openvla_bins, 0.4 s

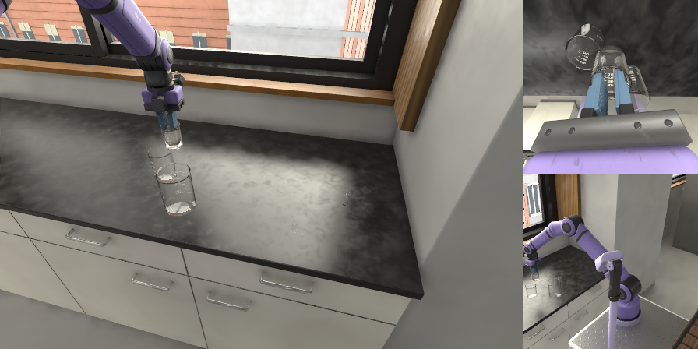R -265 -146 822, 1 80 60, 100 2 -4, 14. Camera 578, 0 -79 -61

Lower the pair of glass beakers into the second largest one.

126 128 129 128 128 128 57
